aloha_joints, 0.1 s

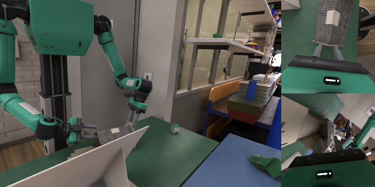R joints -5 7 -16 86 -99 62 -47, 436 4 104, 17 94 -29, -64 33 69, 39. L joints 12 20 -21 96 41 -95 -78, 498 187 129, -6 -30 -95, -98 22 -1, 39. Torso joints 892. Base. Camera 1081 -341 488, -69 69 -24, 69 72 7
[0.203, 0.354, -0.370, 1.676, 0.712, -1.665, -1.363, 0.35, -0.089, 0.116, -0.287, 1.501, -1.723, 1.084, -0.824, 0.36, 0.892, 0.000, 0.000, 0.000]

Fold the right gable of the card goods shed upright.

[0.204, 0.354, -0.372, 1.673, 0.711, -1.663, -1.364, 0.28, -0.113, 0.154, -0.305, 1.602, -1.868, 1.043, -0.785, 0.37, 0.893, 0.000, 0.000, 0.000]
